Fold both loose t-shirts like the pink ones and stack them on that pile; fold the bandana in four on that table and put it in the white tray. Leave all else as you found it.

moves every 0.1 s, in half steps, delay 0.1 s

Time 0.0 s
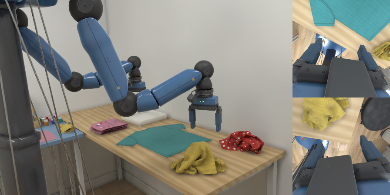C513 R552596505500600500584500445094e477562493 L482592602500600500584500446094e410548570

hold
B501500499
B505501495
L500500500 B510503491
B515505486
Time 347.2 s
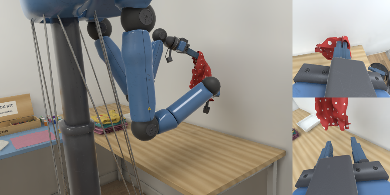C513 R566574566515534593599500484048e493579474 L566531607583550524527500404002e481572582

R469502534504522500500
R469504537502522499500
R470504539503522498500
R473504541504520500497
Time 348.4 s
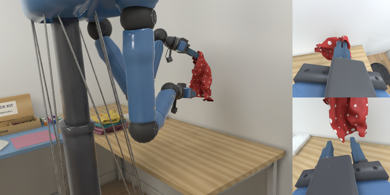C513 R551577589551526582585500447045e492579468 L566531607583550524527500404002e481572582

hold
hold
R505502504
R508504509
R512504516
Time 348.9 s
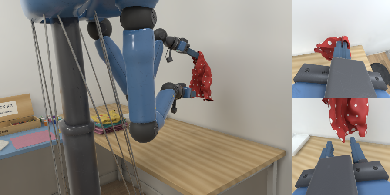C513 R551577589552526582585500447045e492579469 L566531607583550524527500404002e481572582

R517508520
R517510520
R515508521
R514506520
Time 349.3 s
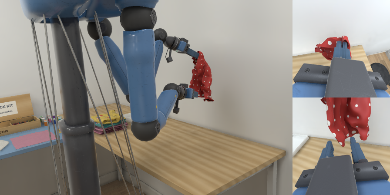C513 R555579593552526582585500447045e494579473 L566531607583550524527500404002e481572582

R512506516
R509504511
R507502508
R505502504
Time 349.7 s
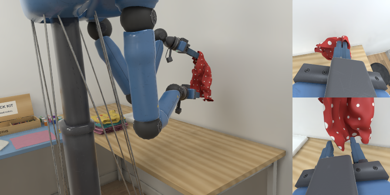C513 R557580597552526582585500447045e495579477 L566531607583550524527500404002e481572582

hold
hold
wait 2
R500498500501500502490
hold
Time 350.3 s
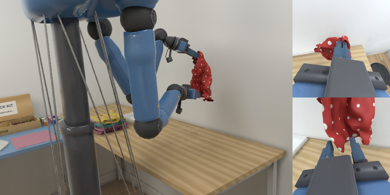C513 R558580598551526582585500447045e496579478 L566531607583550524527500404002e481572582

hold
R497500499
hold
R500500500
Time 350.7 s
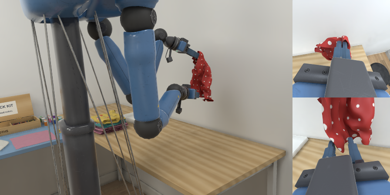C513 R558580598551526582585501447035e496579478 L566531607583550524527500404002e481572582

R500500500500500500491
hold
R500500500499500498491
hold
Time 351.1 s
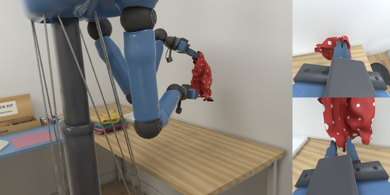C513 R558580598551526582585501447020e496579478 L566531607583550524527500404002e481572582

hold
R500498500500500500491
hold
hold
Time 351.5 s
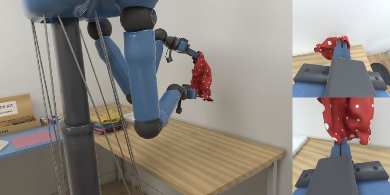C513 R558580598552526582585500447007e496579478 L566531607583550524527500404002e481572582

hold
R499500498500500500495
hold
R500500500
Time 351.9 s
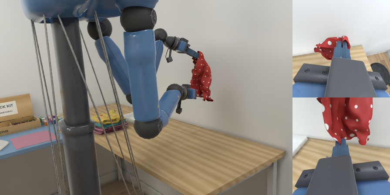C513 R558580598552526582585500447002e496579478 L566531607583550524527500404002e481572582

hold
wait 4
R502500496496498498500 L499500503504504502500
R507500491490496494500 L498500508509508507500
R512500488483492491500 L494502513512510512500
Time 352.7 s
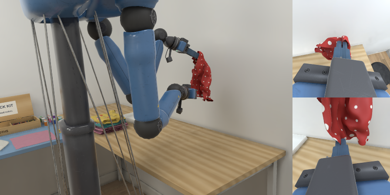C513 R558580597551527582585498448002e496579478 L566531608583551523525503403002e481572582

R515498486478490490500 L490504515515512514500
R516496484477490488500 L490504518517514513500
R516496484477490488500 L490504518517514513500
R518494483475490489500 L488506519518514515500
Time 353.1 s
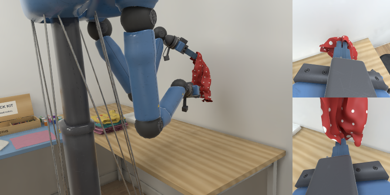C513 R562580594548536580588483456002e496579479 L564532611580556522515516402002e484570585

R519492482475490489500 L488506519518514515500
R519490482477488488500 L488508519516514516500
R521490481477488488500 L485512518516514516500
R521486481477490488500 L483516519518514515500
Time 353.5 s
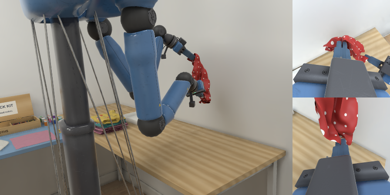C513 R566578590544547576589468468002e499579482 L561533615575562521502530405002e486569589

R522484482475490489500 L484518521518514515500
R522482482475490489500 L483518519518512515500
R522482482477490488500 L485520518517512513500
R521480485477490488500 L487522517518514515500
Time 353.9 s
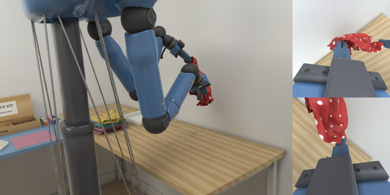C513 R571575586543557570588455482002e503578487 L558537620570567522488542410002e485569590

R520478486477490488500 L488522514518514515500
R519476489475490489500 L487524513518514515500
R519476489475490489500 L487524513518514515500
R520474491477490488500 L488526512515514514500
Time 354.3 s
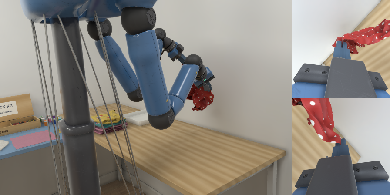C513 R575570583543565563584446498002e508576493 L555543623565572525473552419002e482570590

R518474492477490488500 L489526509515514514500
R515476494477490488500 L491526505518514515500
R512478497477490488500 L494524501518514515500
R511478498475490489500 L496522500518512515500
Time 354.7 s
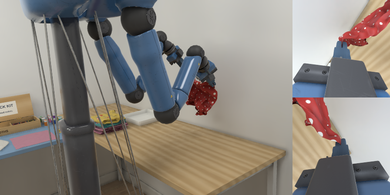C513 R579565581545571554578440515002e514574500 L553549625559576527459558430002e480571589

R509478499475490489500 L498522501518514515500
R510480501477490488500 L498520501518514515500
R510480501477490488500 L496520500517514513500
R509482499478490490500 L496518500514512512500
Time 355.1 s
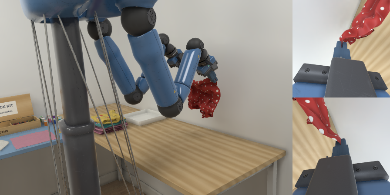C513 R581560581547576544571437533002e518570507 L552554625554578532445561443002e479572587

R506486499482492492500 L497516499513510511500
R504490500487494494500 L500510500510508508500
R503492501491496496500 L498506501508506505500
hold
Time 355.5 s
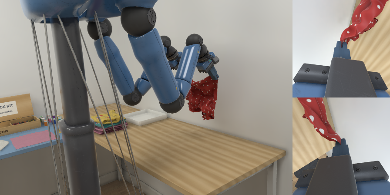C513 R583558581549579537566438544002e521567512 L552557625550579535437561452002e477573585

R500498500499498498500
hold
hold
L500500500501500502500
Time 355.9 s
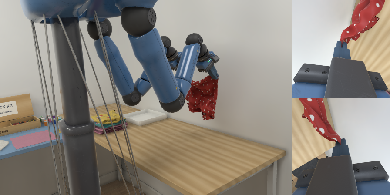C513 R583557581550579536564438546002e521566513 L552557625550579536436562454002e477573585

hold
hold
hold
L499498498
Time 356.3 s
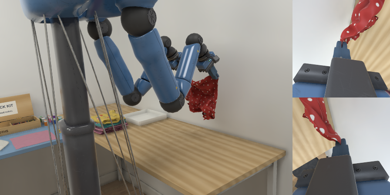C513 R583557581550579536564438546002e521567513 L552557625550579536436561454002e477573585

hold
hold
hold
hold
L500500500
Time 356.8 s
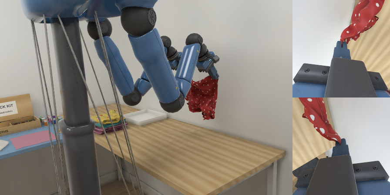C513 R583557581550579536564438546002e521567513 L552557625550579536436561454002e477573585

hold
R501500497 L498500501
R503500494 L496500505
R505500492 L495498508
R505500492 L493498509
R505500492 L493500509
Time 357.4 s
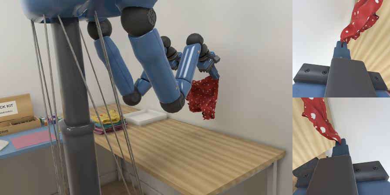C513 R584557580550579536564438546002e521567513 L551557626550579536436561454002e477573585

R505498492 L495500508
hold
L498500501
hold
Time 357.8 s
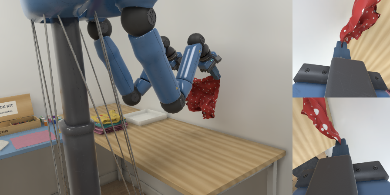C513 R585557579550579536564438546002e522567512 L550557628550579536436561454002e476573585

hold
hold
hold
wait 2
R502500496 L498498501
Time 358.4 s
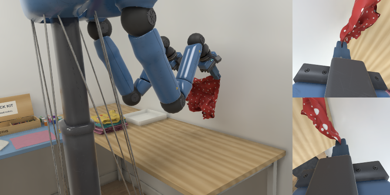C513 R585557579550579536564438546002e522567512 L550557628550579536436561454002e476573585

R503500494 L496498505
R503500494 L494498506
R503500494 L496500505
R504498495 L496500505
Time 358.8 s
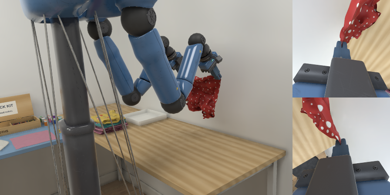C513 R585557578550579536564438546002e522567511 L549557628550579536436561454002e476573586

R504498495 L496500505
hold
hold
hold
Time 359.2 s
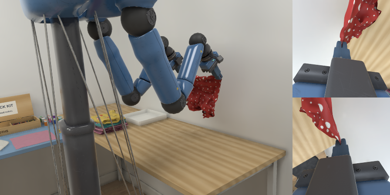C513 R586557577550579536564438546002e522567511 L549557629550579536436561454002e476574586

hold
hold
hold
hold
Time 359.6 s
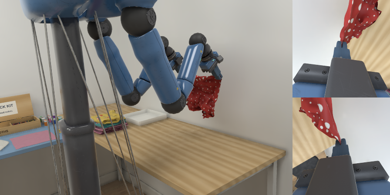C513 R586557577550579536564438546002e522567511 L549557629550579536436561454002e476574586

hold
hold
R501500497 L498500504
R501500495 L496500505
R503500494 L496498505
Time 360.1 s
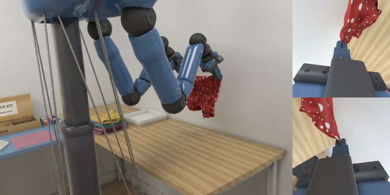C513 R586557577550579536564438546002e522567511 L549557630550579536436561454002e476574586

R503500494 L496498505
R502500496
L498500501
hold
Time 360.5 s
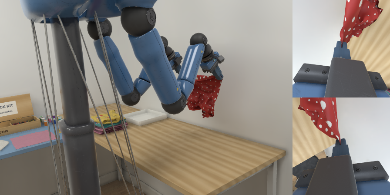C513 R587557576550579536564438546002e522567510 L548557631550579536436561454002e475574587

R500498500
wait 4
R511510507 L508508509498500501500
R524520516498500501500 L519520521
R532532523498500504500 L527534530498500501500
